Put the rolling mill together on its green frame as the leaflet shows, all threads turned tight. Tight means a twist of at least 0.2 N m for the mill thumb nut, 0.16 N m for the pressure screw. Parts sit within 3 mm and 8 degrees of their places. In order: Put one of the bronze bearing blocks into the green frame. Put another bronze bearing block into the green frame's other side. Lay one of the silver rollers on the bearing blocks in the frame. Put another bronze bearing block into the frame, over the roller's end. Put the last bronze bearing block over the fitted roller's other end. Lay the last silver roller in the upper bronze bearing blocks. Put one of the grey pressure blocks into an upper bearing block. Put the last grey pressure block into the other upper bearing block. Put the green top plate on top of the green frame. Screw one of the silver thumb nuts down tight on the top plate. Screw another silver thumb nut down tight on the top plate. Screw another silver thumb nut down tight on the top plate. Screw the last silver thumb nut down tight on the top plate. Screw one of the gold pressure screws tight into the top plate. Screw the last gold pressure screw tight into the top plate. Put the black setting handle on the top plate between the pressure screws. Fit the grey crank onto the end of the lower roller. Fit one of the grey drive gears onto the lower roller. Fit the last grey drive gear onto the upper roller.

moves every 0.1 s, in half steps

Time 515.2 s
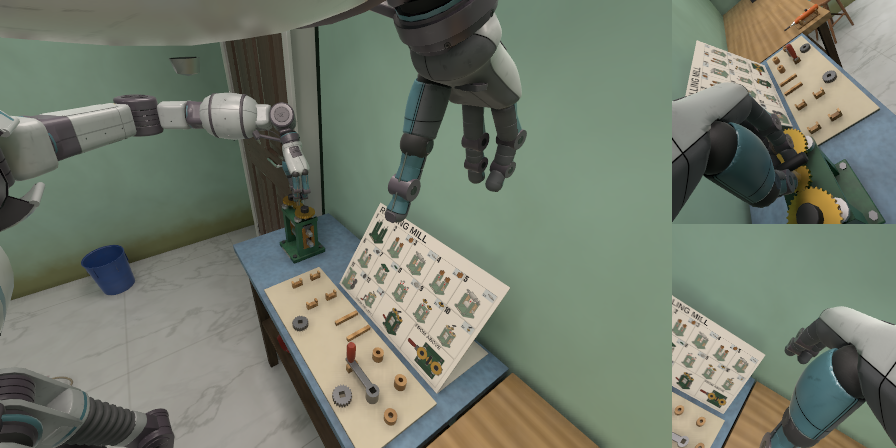C534 R529538325499600500584501555119t521486652i530630654m506630655e458486206 L466619478499600502448498585007t521455653i534428654m509428654e346558493

hold
Lt500488497i499507498m500506498
Lt500501500i500501500m500501500
Li500499500m500499500
L500502500
Lt500499500i500498500m500499500
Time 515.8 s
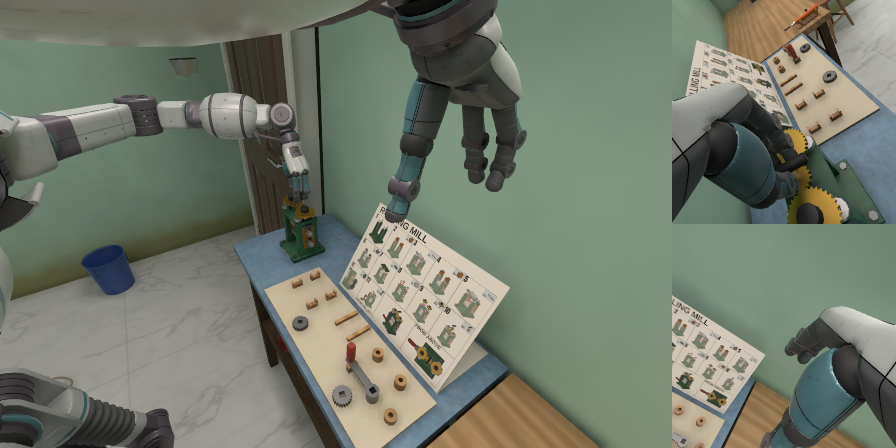C534 R529538325499600500584501555119t521486652i530630654m506630655e458486206 L466620478499600502448498585011t521458653i534427655m509426655e346558493

Lt500500499m500499500
Lt500505500i500495500m500495500
Lt500509500i500493500m500491500
Lt500507500m500493500
Lm500497500
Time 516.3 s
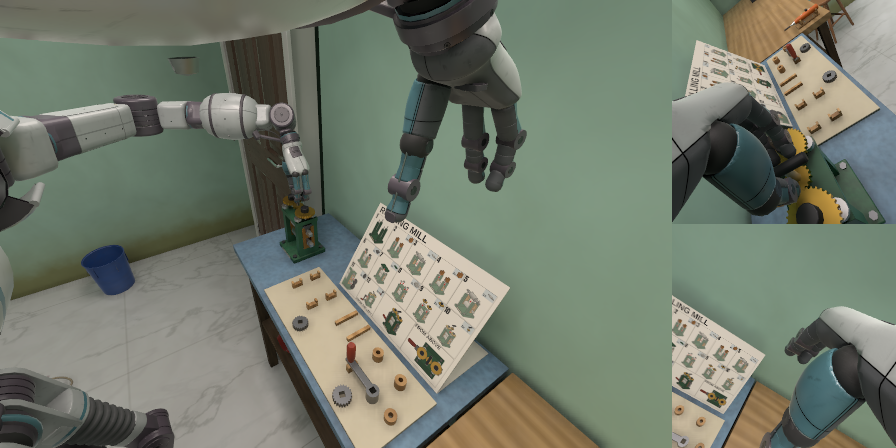C534 R529538325499600500584501555119t521486652i530630654m506630655e458486206 L466620478499600502448498585026t521465653i534419655m509418655e346558493

hold
hold
L500486500
L500462500
L507444484501496498500e497474501
L518444455501488498500e499472502
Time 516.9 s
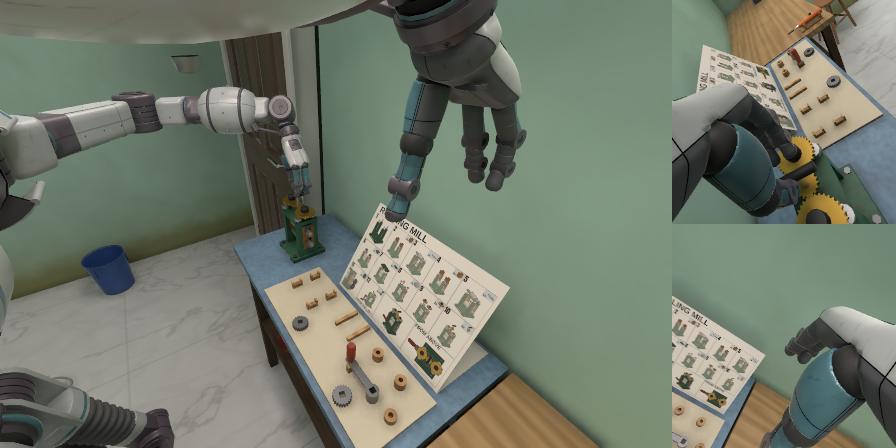C534 R529538325499600500584501555119t521486652i530630654m506630655e458486206 L466612477500600502446498584027t521466653i534419655m509419655e346555493

L528462423503480499500e506476501
L536486400503474499500e513486499
L540502391503470497500e518488499
L541512389503466497500e525490498
L539520388503464497500e535490496
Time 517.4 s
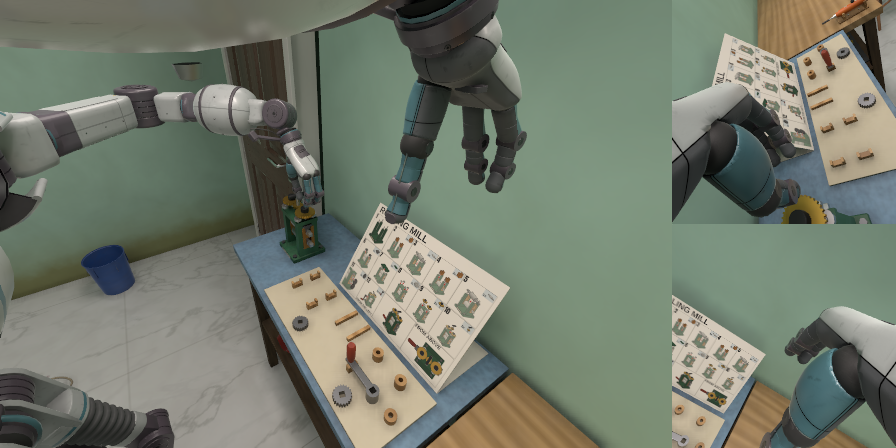C534 R529539325499600499584501555119t521486652i530630654m506630655e458486206 L476611452499600505427495568027t521466653i534419655m509419655e350551493

L542516387503464497500e543486493
L540518386504464495500e552486491
L540520386504462495500e565488487
L542522387504462495500e575492483
L544520388503462497500e588498476
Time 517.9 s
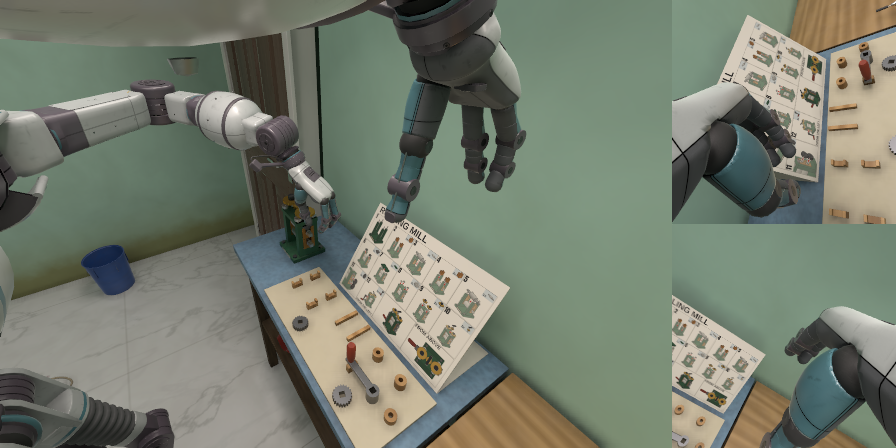C534 R529538325499600499584501555119t521486652i530630654m506630655e458486206 L486616425498600508409494541027t521466653i534419655m509419655e364548490

L544520388503464497500e594504470
L542520387504464495500e603510461
L542522387504462495500e611516453
L542520387504462495500e618518443
L542520387505462498500e622520432
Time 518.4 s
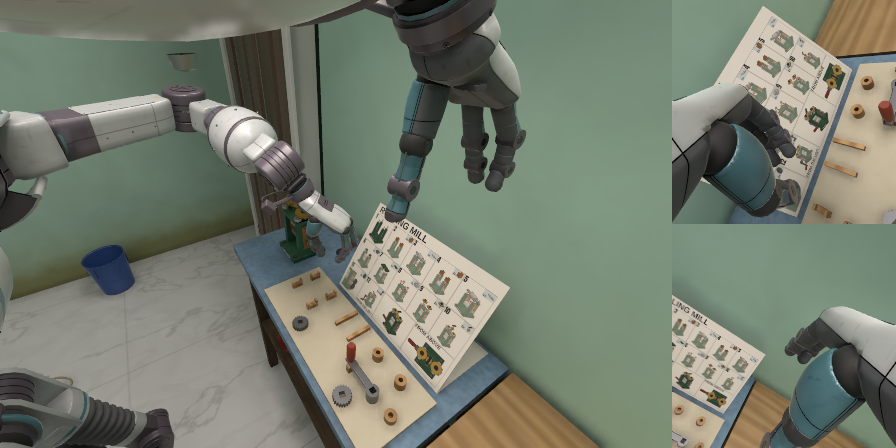C534 R529538325499600499584501555119t521486652i530630654m506630655e458486206 L496621397496599510401495510027t521466653i534419655m509419655e391550480

L542520387505462498500e623520421
L544520388505462498500e623520411
L541526389505462498500e619524400
L541532389505464498500e614528391
L540536391506464496500e606532385
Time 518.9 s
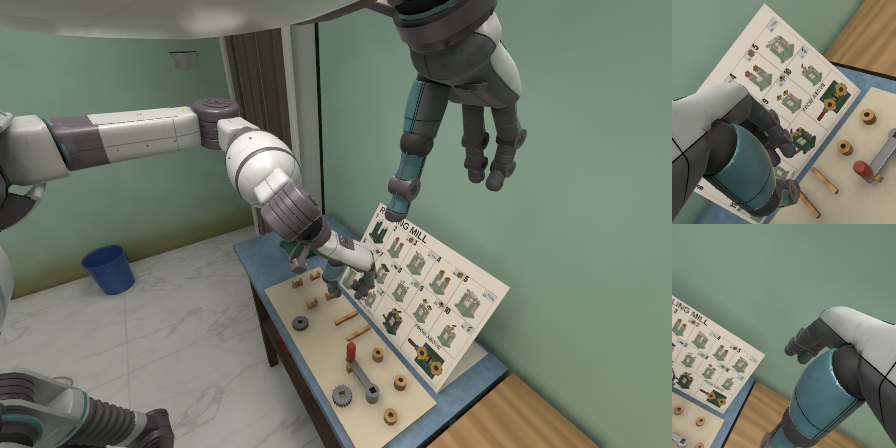C534 R529538325500600499584501555119t521486652i530630654m506630655e458486206 L506626370493599512403496478027t521466653i534419655m509419655e420555458

L538548394505464498500e595540380
L536558400505466498500e583548377
L534562410505468498500e570548382
L530568419505472498500e551574391
L524562436505478498500e529596410
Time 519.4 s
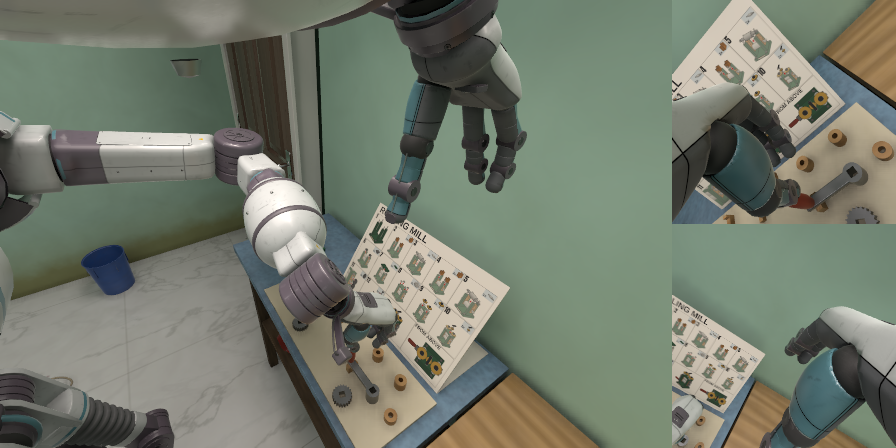C534 R529539325499600499584501555119t521486652i530630654m506630655e458486207 L515641348490599514412498452027t521466653i534419655m509419655e439568429

L517548453503484499500e509596432
L508532473501490498500e500570456
L503514488501494498500
L501504498
hold
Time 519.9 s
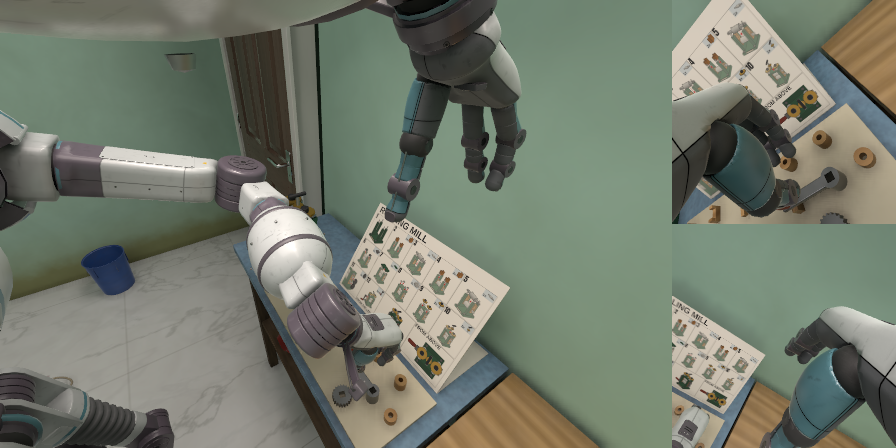C534 R529538325500600500584501555119t521486652i530630654m506630655e458486206 L516646343490599514416499446027t521466653i534419655m509419655e440582419

hold
hold
hold
L497520503t500504500i500496500m500496500e491530500
L494542508e480556500
L491566511501500498500e475564502
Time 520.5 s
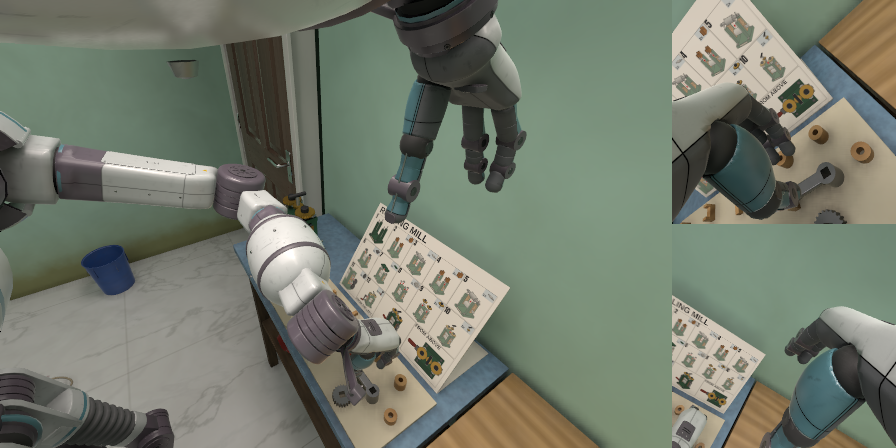C534 R529539325499600500584501555119t521486652i530630654m506630655e458486206 L516652344490598514416499446033t521469653i534415655m509415655e438587419

L493570515e473564501
L492570512e470568498
L491564509e473560497
L495544506e480540495
L496532505e485532495
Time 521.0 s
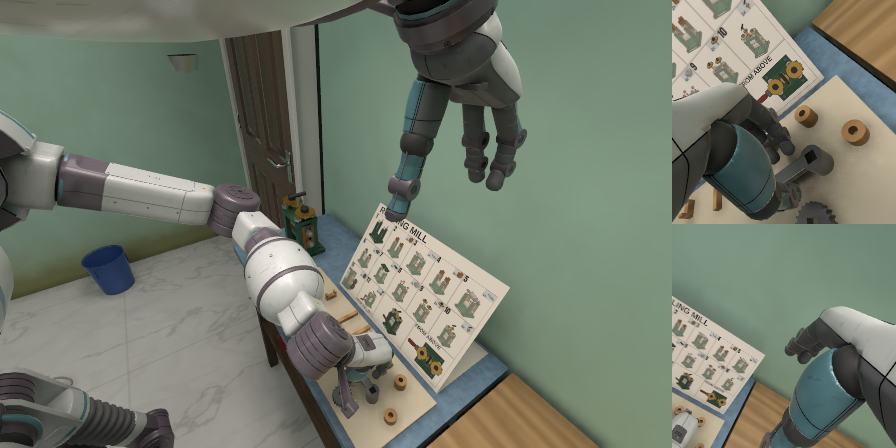C534 R529538325500600500584501555119t521486652i530630654m506630655e458486206 L514667346490598514416500446035t521469653i534415655m509415655e432601419

L497520501e490522498
L500508500e496510498
hold
hold
hold
Lt500497500i500504500m500504500
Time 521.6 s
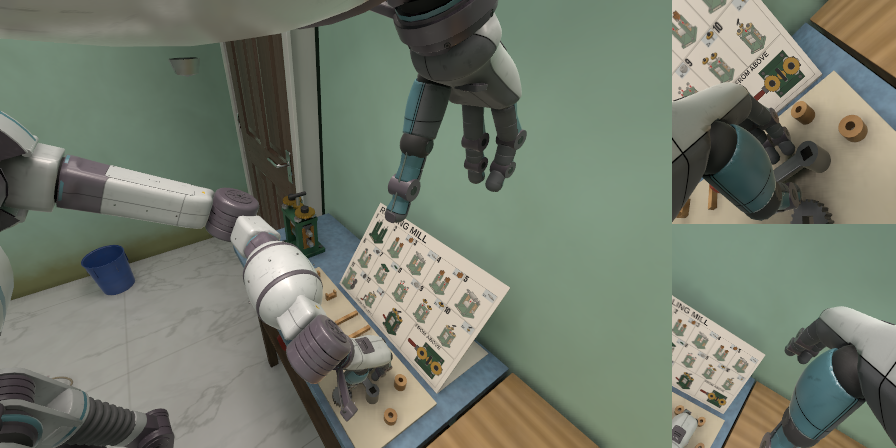C534 R529538325499600500584501555119t521486652i530630654m506630655e458486206 L514668347491599514415500447034t521469653i534415655m509415655e431604419

Lt500495500i500505500m500505500
Li500505500m500505500
Lt500496500i500506500m500505500
Lt500497500i500506500m500505500
Lt500497500i500506500m500505500
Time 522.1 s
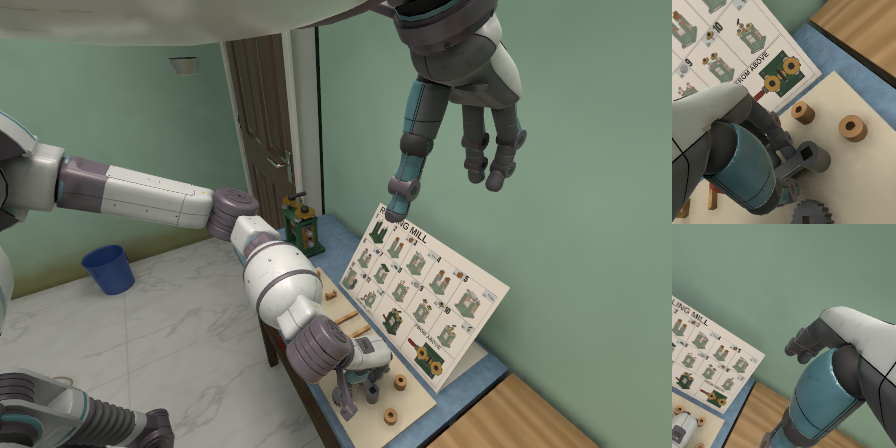C534 R529538325499600500584501555119t521486652i530630654m506630655e458486206 L514668347491599514415500447020t521463653i534424655m509423655e431604419

Lt500497500i500506500m500505500
Lt500496501i500501500m500505500
Lt500496500m500501499
Lt501491498i499506498m500504498
Lt502482493i498512496m499509495
Lt503474490i497516494m499514494
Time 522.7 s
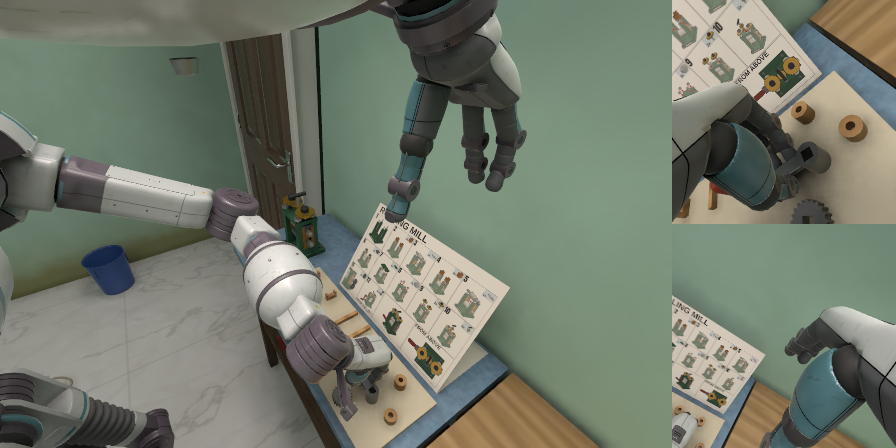C534 R529538325499600500584501555119t521486652i530630654m506630655e458486206 L514668347491599514415500447014t522460653i534427655m509426654e431604419

hold
Lt503474491i497515495
L500486500
L500462500m499513494
L491440511497500497500
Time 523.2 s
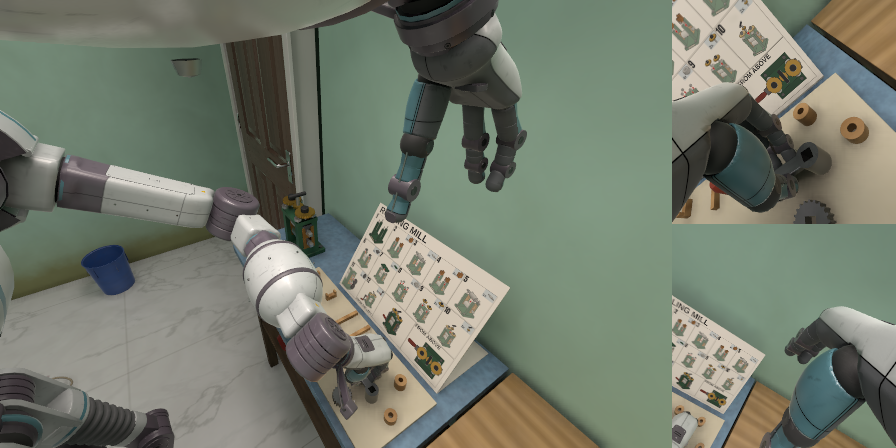C534 R529538325499600500584501555119t521486652i530630654m506630655e458486206 L514666346491599514415500447012t521460653i534428655m509427654e431603419

L471430526488500492500
L450440548477500488500e445500598
L435456563471500482500e416512620
L426472578467500481500e387522629
L421482588465500480500e365526630
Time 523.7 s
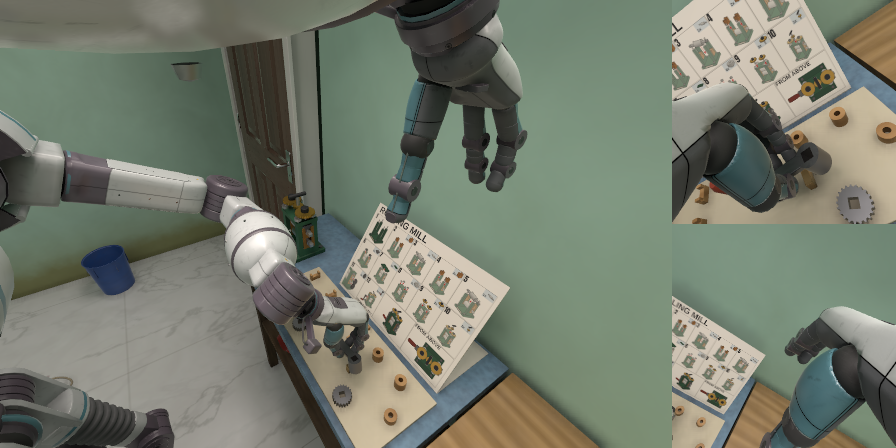C534 R529538325499600500584501555119t521486652i530630654m506630655e458487206 L502653357503600496415501447012t521460653i534428655m510427654e415604442

L426488596465500480500e350520626
L430494602469500482500e340514617
L435498607471500482500e335504604
L438502610472500483500e329494592
L438504610472500485500e326484580
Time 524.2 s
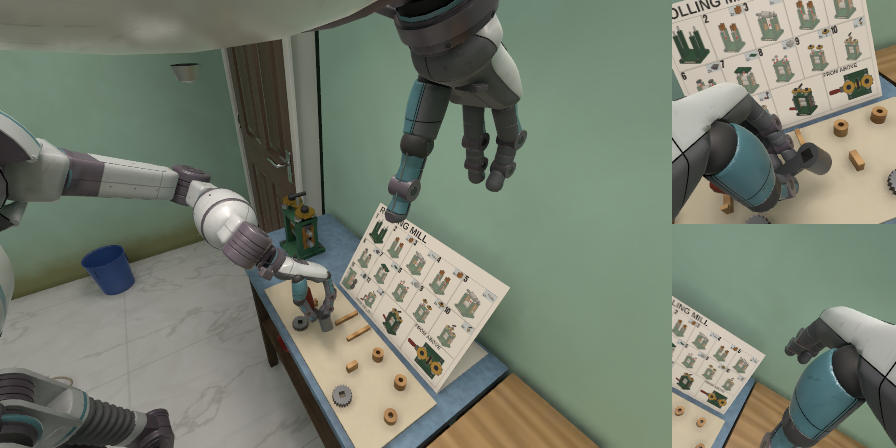C534 R529538325499600500584501555119t521486652i530630654m506630655e458487206 L486651381520593470415501447012t521460653i534428655m510427654e376606470

L439504611472500485500e327476567
L439504611472500483500e331468556
L439504611472500483500e334460544
L439504611472500483500e343452533
L440506609472500483500e356446523
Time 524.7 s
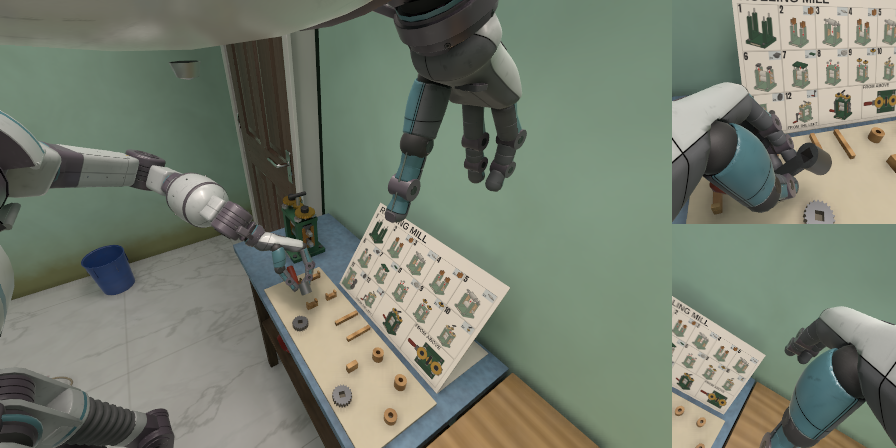C534 R529538325499600500584500555119t521486652i530630654m506630655e458487206 L472651407532581450415500447012t521460653i534428655m510427654e335598483

L440508609472500483500e370444516
L440506609472500483500e386440510
L440506609472500483500
L439508606472500485500
L444508602473500486500
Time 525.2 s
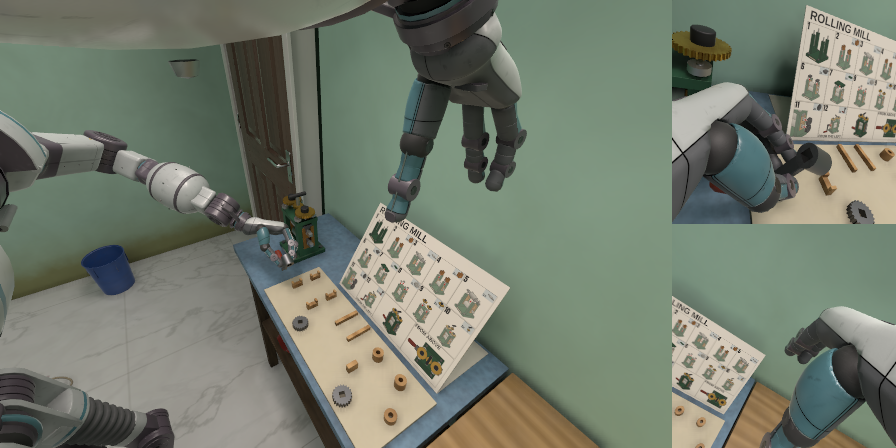C534 R529538325499600500584501555119t521486652i530630654m506630655e458487206 L457651433542561433415500447012t521460653i534428655m510427654e308583486

L452504592478500486500t504473490
L459504582480500487500e490434513
L455506585479500488500e490452507
L447508595475502487500
L443506604473500486500
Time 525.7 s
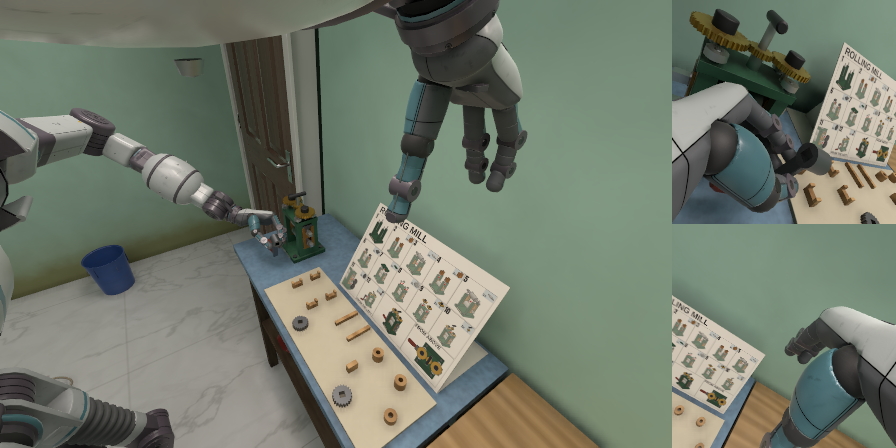C534 R529538325499600500584501555119t521486652i530630654m506630655e458486206 L445651456549542423416501446012t521460653i534428655m510427654e304568488

L444508606473500486500
L454510609475500487500
L467512612479502488500
L487516612483502490500
L506518614488500492500e559526509
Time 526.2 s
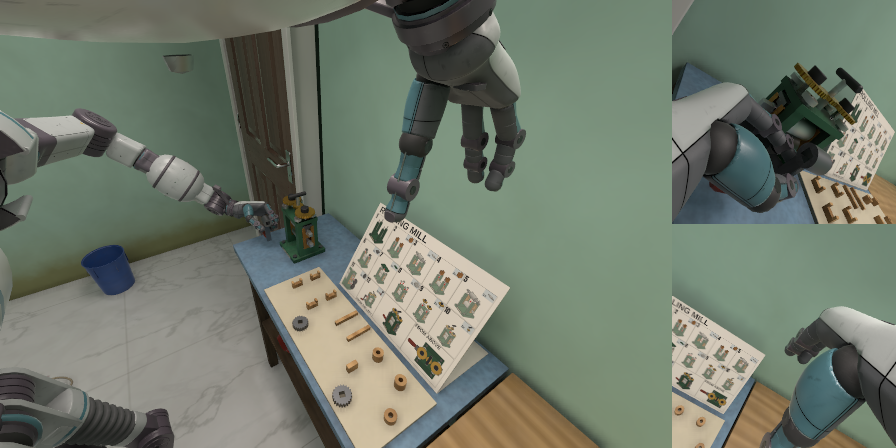C534 R529538325500600500584501555119t521486652i530630654m506630655e458486206 L435653483552520417415500447012t521460653i534428655m510427654e306570488

L522520613e574528511
L536520610496498498500
L546520597
L551520582
L548514544
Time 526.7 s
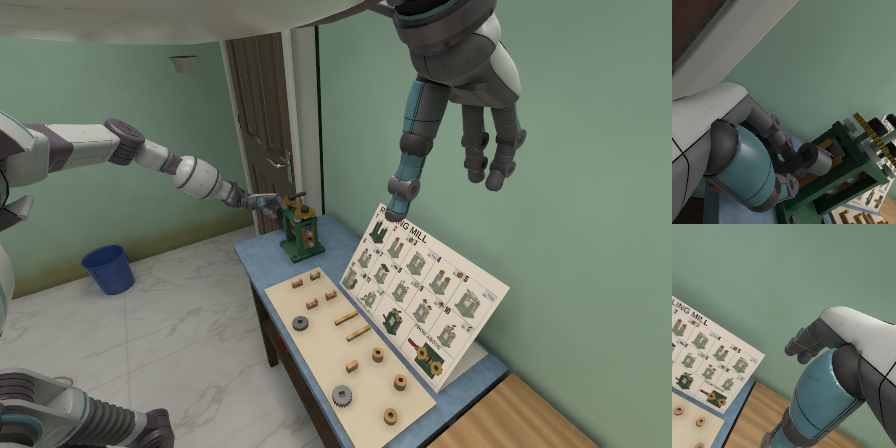C534 R529538325500600499584501555119t521486652i530630654m506630655e458486206 L442658509552516416415500447012t521460653i534428655m510427654e326579489

L539506500
L525502478
hold
hold
hold
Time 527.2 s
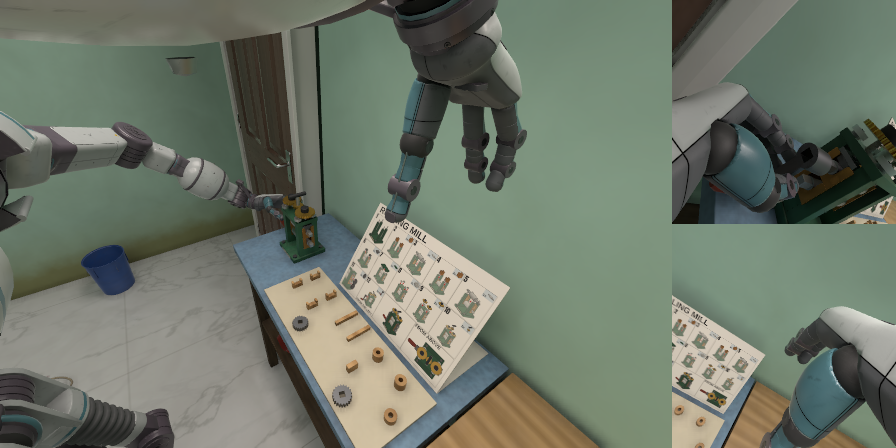C534 R529538325500600500584501555119t521486652i530630654m506630655e458486206 L447658508553516417415500447012t521460653i534428655m510427654e329581489

hold
hold
Lt505473490
hold
hold
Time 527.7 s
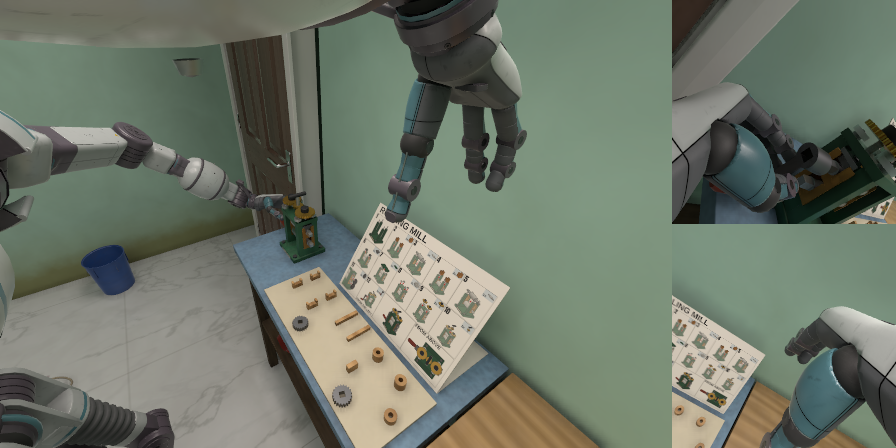C534 R529538325499600500584501555119t521486652i530630654m506630655e458486206 L448659508553516417416500446012t521460653i534428655m510427654e329581489

hold
R500500500502500501500
R500502500505502502500
R497506501508506506500e499506493
R496510500511508509500
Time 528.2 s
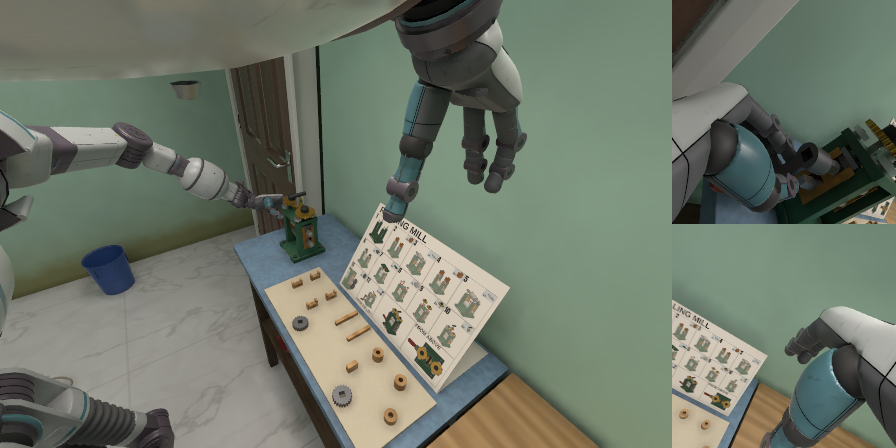C534 R528539326497600503585501553119t521486652i530630654m506630655e458488205 L448659508553516417416500446012t521460653i534428655m510427654e329581489

R495512502517510512500e497512488
R496514505522512514500e497522483
R493514506525514518500e496526479
R493516506530516522500e499534478
R492514507534520526500e498538475
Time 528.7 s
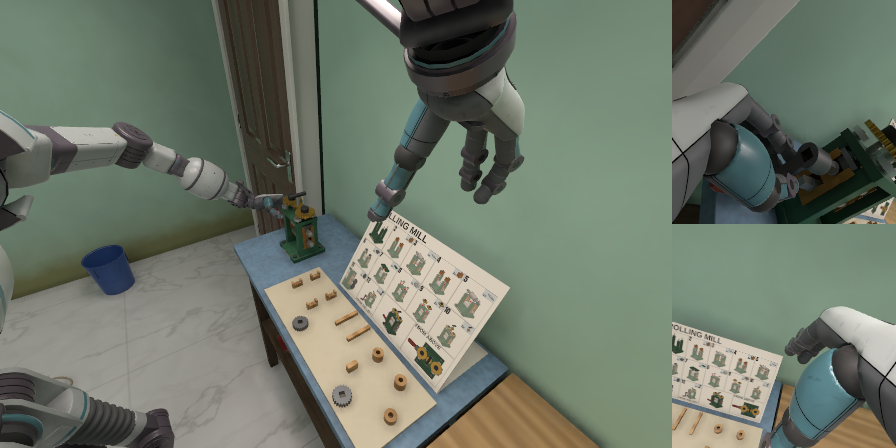C534 R526542328484595525590504543119t521486652i530630654m506630655e458493201 L448658509553516417416500446012t521460653i534428655m510427654e329580489

R493516510537522530500e499542473
R492514514540524533500e500548471
R493512516543526537500e501552472
R494514519547528543500e503560473
R495512520549528548500e503566473
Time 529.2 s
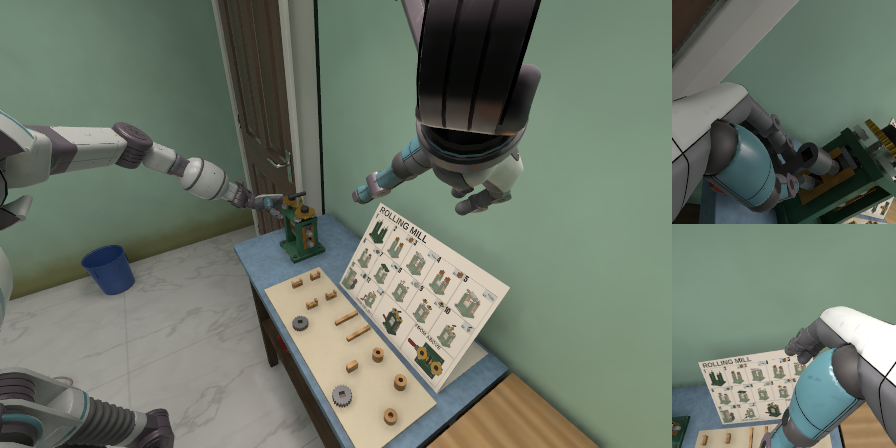C534 R524545334466571562594522526119t521486652i530630654m506630655e458505194 L448659508553516417416500446012t521460653i534428655m510427654e330581489

R499508522551530551500e505572474
R503504523553532557500e506574476
R505502524555532562500e510576483
R509506524555532568500e512584483
R515504526558532572500
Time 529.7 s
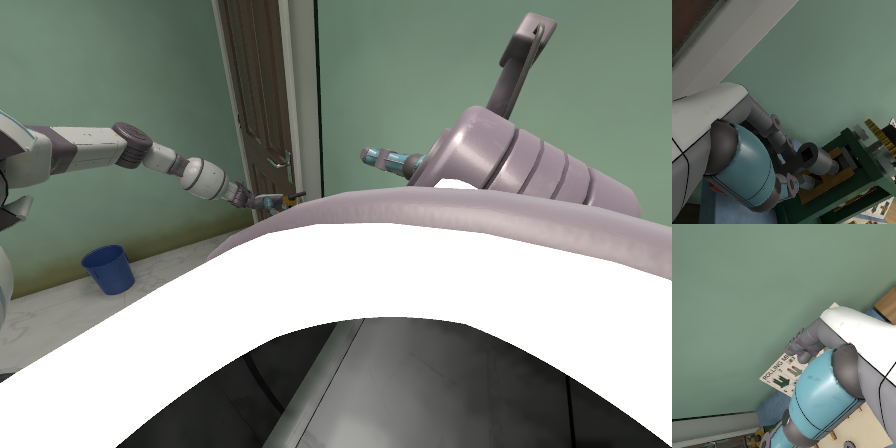C534 R525543341465515592578559520119t521486652i530630654m506630655e460523189 L448658508553516417416500446012t521460653i534428655m510427654e329581489

R518508528557530578500e518588495
R522514529557530583500e520592500
R526520531557528589500
R527526534555526593500
R529542539553522598500e531590523
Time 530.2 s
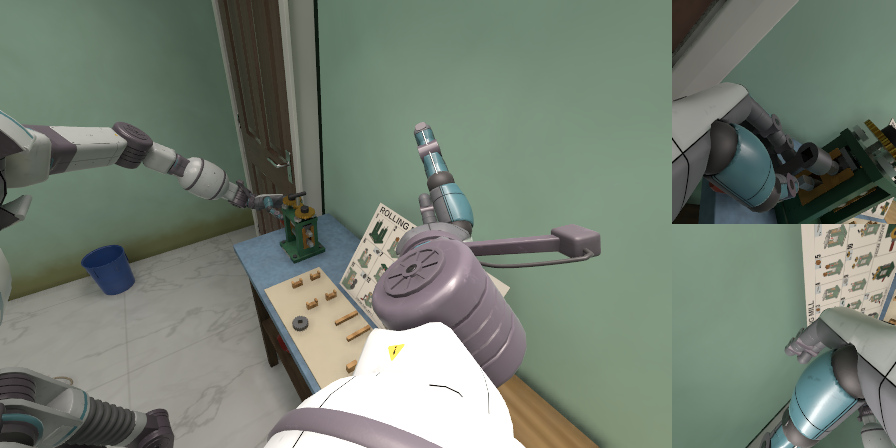C534 R532545349502455589528586543119t521486652i530630654m506630655e465546190 L447659508553516417416500446012t521460653i534428655m510427654e330580489

R525552546553520602500e537590534
R520558557552518609500
R514574566549514612500
R508574571544512607500
R497582580540512608500 L500498500
